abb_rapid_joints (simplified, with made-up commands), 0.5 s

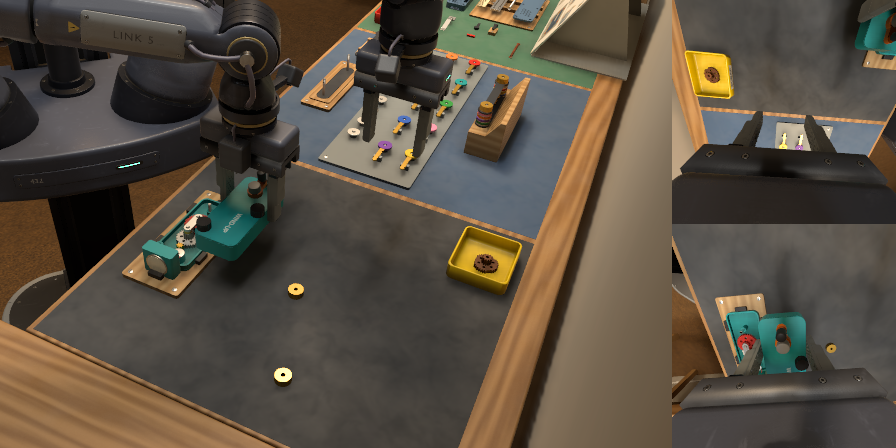R joints -26 68 42 63 -52 82 -62, 451 175 75, 0 0 -100, 74 67 0, 57. L joints 16 18 2 90 -22 69 -54, 450 373 132, 0 0 -100, -74 -67 0, 60. Torso joints 476. Base. Camera 1118 -32 643, -68 34 -65, 39 92 7
T_ROB_R: MoveAbsJ [-25.6,68.2,42.5,63.3,-52.2,82.3,-61.8], v10, fine, tool0;
T_ROB_R: g_MoveTo 57.4;
T_ROB_L: MoveAbsJ [15.9,17.6,2.2,90.2,-21.8,68.5,-54.4], v10, fine, tool0;
T_ROB_L: g_MoveTo 59.8;
Set_torso [476.0];
Set_base [0.0,0.0,0.0];

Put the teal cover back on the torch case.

T_ROB_R: MoveAbsJ [-19.6,60.5,44.5,82.7,-52.2,76.2,-54.3], v200, fine, tool0;
T_ROB_R: g_MoveTo 52.5;
T_ROB_L: MoveAbsJ [15.9,17.6,2.2,90.1,-21.8,68.6,-54.4], v10, fine, tool0;
Set_base [0.0,-0.1,0.0];
